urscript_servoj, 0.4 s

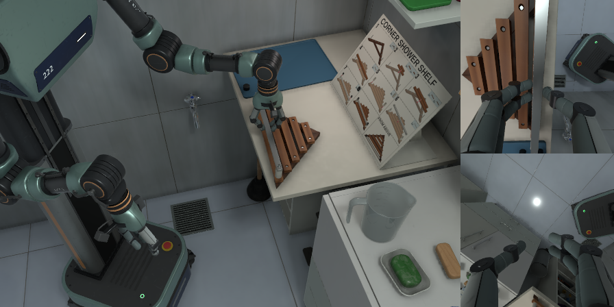R joints -10 2 127 -1 -103 -161, 397 -254 165, 24 -5 -97, -92 32 -25, 36, tips 0 -27 145, 12 26 147, -12 26 147. L joints 21 7 76 7 -96 27, 534 289 81, 2 0 -100, -88 -47 -1, 15, tips 0 17 145, 12 -15 146, -12 -15 147. Torso joints 905. Base. Camera 805 -671 1098, -26 60 -75, 94 34 -5
servoj([-0.1735, 0.0282, 2.2237, -0.0251, -1.8012, -2.8120]) # right
rq_move(183) # right
set_thumb([0.000, -0.027, 0.145]) # right
set_index([0.012, 0.026, 0.147]) # right
set_middle([-0.012, 0.026, 0.147]) # right
servoj([0.3646, 0.1204, 1.3257, 0.1150, -1.6732, 0.4627]) # left
rq_move(226) # left
set_thumb([0.000, 0.017, 0.145]) # left
set_index([0.012, -0.015, 0.146]) # left
set_middle([-0.012, -0.015, 0.147]) # left
set_torso([0.905])
set_base([0.000, 0.000, 0.0000])

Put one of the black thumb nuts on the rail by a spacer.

servoj([-0.1728, 0.0245, 2.2236, -0.0290, -1.8018, -2.8146]) # right
rq_move(182) # right
set_index([0.012, 0.026, 0.146]) # right
set_middle([-0.012, 0.026, 0.146]) # right
servoj([0.3884, 0.2485, 1.3094, 0.2241, -1.6840, 0.4848]) # left
rq_move(198) # left
set_thumb([0.000, 0.023, 0.145]) # left
set_index([0.012, -0.023, 0.146]) # left
set_middle([-0.012, -0.022, 0.147]) # left
